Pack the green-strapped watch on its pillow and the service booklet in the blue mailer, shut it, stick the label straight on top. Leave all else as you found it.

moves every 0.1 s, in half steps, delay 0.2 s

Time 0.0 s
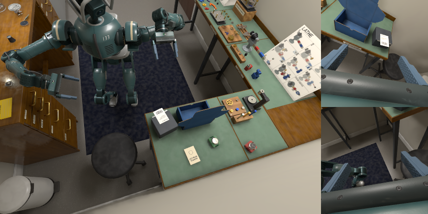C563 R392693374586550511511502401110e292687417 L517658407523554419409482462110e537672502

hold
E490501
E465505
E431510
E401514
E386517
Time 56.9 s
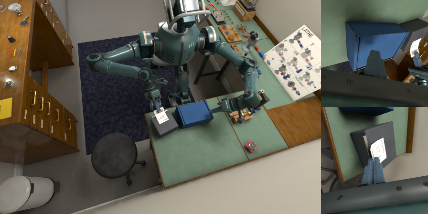C563 R507700347534571438533429438000e418672406 L580696346441580505421443479000e639673410

R524448503500502500500
R557468504500508500500
R588490505500512500500
R605500506500514500500
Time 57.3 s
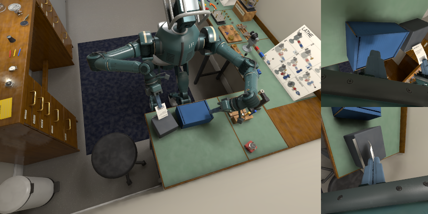C563 R509688347533571437533429438000e421667403 L580696346441580505421443479000e639673410

R606502508500514500500e608456432
R606502508500514500500e611456443
R606502508500512500500
R606502508500512500500
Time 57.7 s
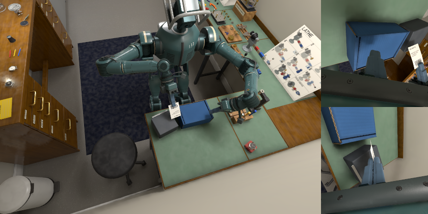C563 R529687349527571435527429435000e440659388 L580696345441580505421443479000e639673410

R602500509501512498500
R589500508500512500500
R569502506500508500500
R539500503500504500500
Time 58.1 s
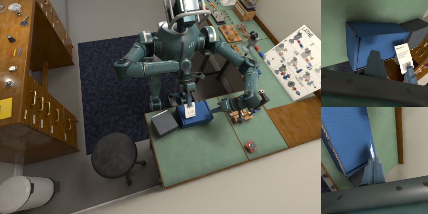C563 R551687350521571432521429432000e465653380 L580696346441580505421443479000e639673410

R512500501
hold
hold
R496520499
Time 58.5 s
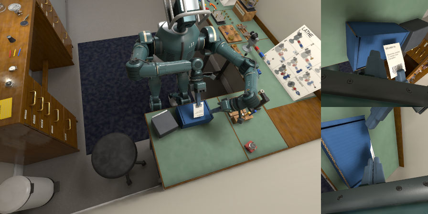C563 R561687351517571432518429432000e477651379 L580696346441580505421443479000e639673410

R494536498 L498502501
R495540503 L477506501
R497532510 L456510502
R496530513 L444512500
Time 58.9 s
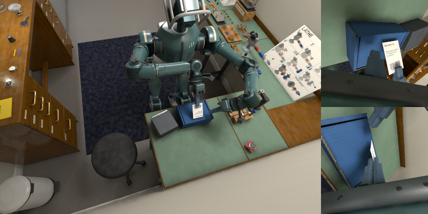C563 R560691351518571431518429432000e476653378 L580696346441580505421443479000e639673410

R495530517 L445512496500498500500
R497530518 L443512494
R498530514 L445512494
R498532508 L457516496
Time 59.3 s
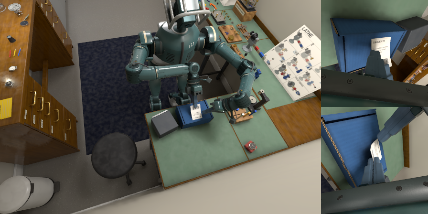C563 R559697354518571431518429432000e475656377 L569698345441580505421443479000e635674407

R498532506 L473520498
R499520502 L489524501
L497526503
L500518500
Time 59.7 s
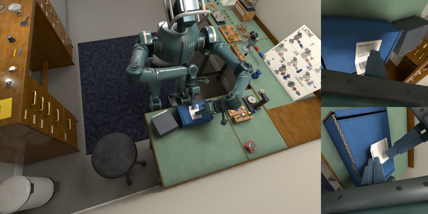C563 R559703356518570431518429432000e476659376 L561701345441580505421443478000e631675405

hold
hold
R499508502504500499512
hold
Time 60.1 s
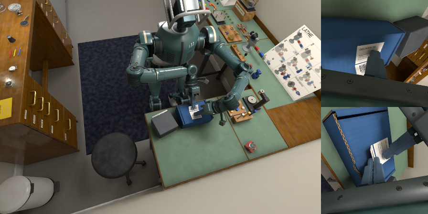C563 R559704356518570430518428433000e476659376 L560704345440580505421442479000e631676405

hold
hold
R498502506
R496494513
R492486519501498502503
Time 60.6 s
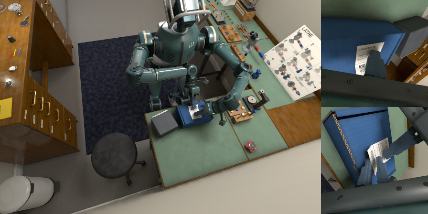C563 R559704355518570431517429432011e475659376 L560704345440580505421442479000e631676405

R487476517
R474472511500500500507
R457466504e454478514
R443464489500500500508 L501504498e501492502
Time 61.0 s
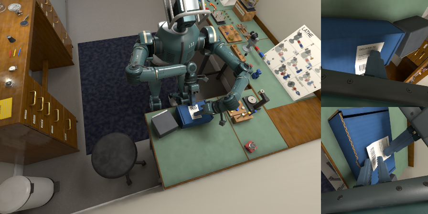C563 R557701359518570431519429432014e474657377 L560704345440580505421442479000e631676405

R436468471 L501494498
R431472459500500500509 L497490512
R428474454 L489494536
R429474452500500500509 L489502545
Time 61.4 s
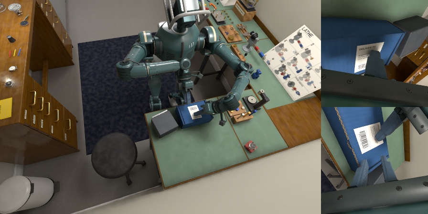C563 R546694357518570431518429432029e462655380 L560703345440580505421443478000e631675405

R429474452 L494514527
R429474450500502500509 L500518508
R429474452
R436478456500500500505 L500504500
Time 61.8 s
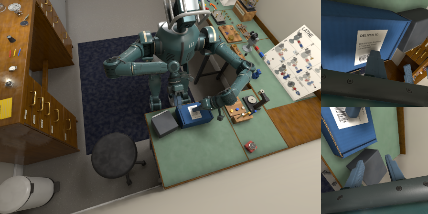C563 R532689347519571432518429432047e446657385 L558704351440580505421443478000e635675407

R446482463e461506526 L500494500
R464488475 L495490515
R483492489 L491492539
L489502545
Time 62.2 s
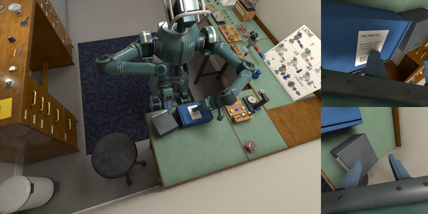C563 R518684338519571432518430431060e436660391 L558704352440580505421443478000e636675407

L494516527
L498518508
L500512500
hold
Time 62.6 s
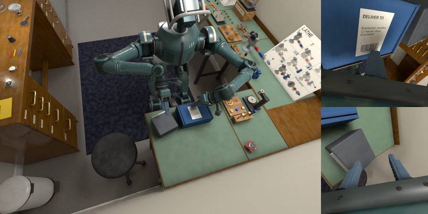C563 R516683337518571432518429431060e434660392 L556704359440580505421443478000e639675410

hold
hold
R501502498
hold
hold
R501500498
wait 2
L500484500502500499510
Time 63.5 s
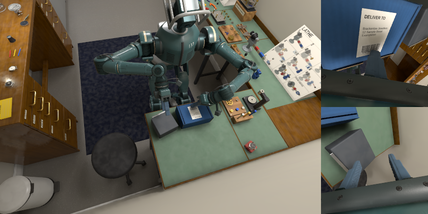C563 R516683337518571432518429432060e434660392 L556704359440580504421442479000e639676410

L506460500502500499524
L527446502
L551448505500500500525
L567454507
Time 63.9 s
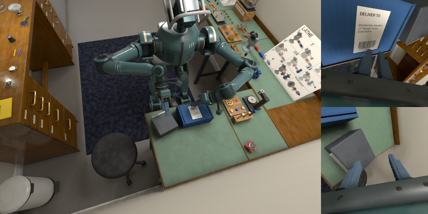C563 R516683336518571432518429431060e434660392 L557699359440580505421443478017e639674410

L573454507500500500521
L577456506
L576458506500502500513
L565464507
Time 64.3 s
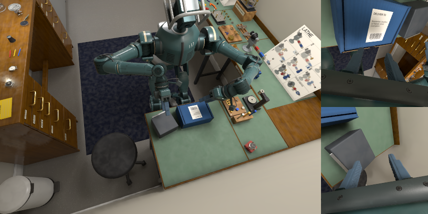C563 R516683336518571432518429432060e434660392 L571689360440580505421443478051e644670415

L548472506
L529484502
hold
hold
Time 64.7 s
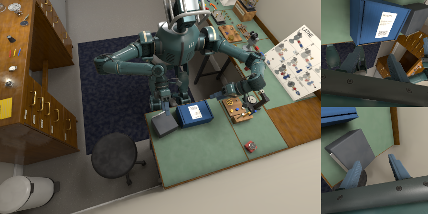C563 R516683336518571432518429431060e434660392 L584682361440580505421442479059e648668419

hold
hold
hold
hold
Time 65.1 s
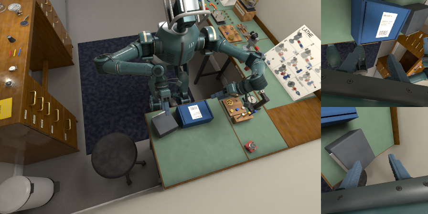C563 R516683336518571432518429431060e434660392 L584682361440580505421443479059e649668419

hold
hold
hold
hold
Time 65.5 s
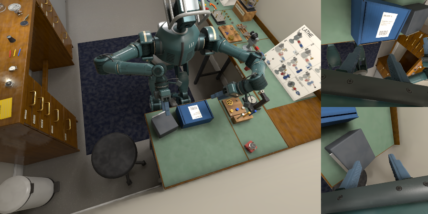C563 R516683336518571432518429431060e434660392 L584682361440580505421443479059e649668419

done
